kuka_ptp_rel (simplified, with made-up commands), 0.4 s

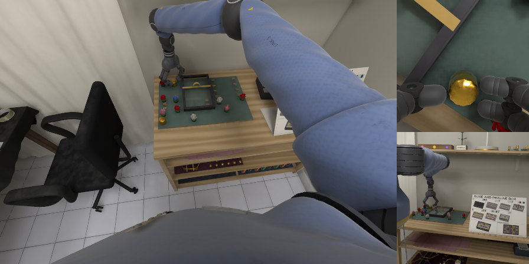R joints 92 -1 -116 49 -71 19 18, 967 63 40, -1 0 -100, -57 82 0, 36, tips 0 -30 159, 15 29 161, -15 29 160. Torso joints 703. Base. Head -6 57. Camera 129 -9 716, 54 -6 -84, -10 -99 0

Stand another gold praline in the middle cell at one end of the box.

PTP_REL {A1 -0.05, A2 -0.14, A3 -0.06, A4 -0.29, A5 -0.02, A6 0.10, A7 -0.12}
GRIP(24.5)
SET_thumb({thumb_x 0.0, thumb_y 6.5, thumb_z 0.0})
SET_index({index_x 0.0, index_y -5.1, index_z 0.1})
SET_middle({middle_x 0.0, middle_y -5.1, middle_z 0.1})
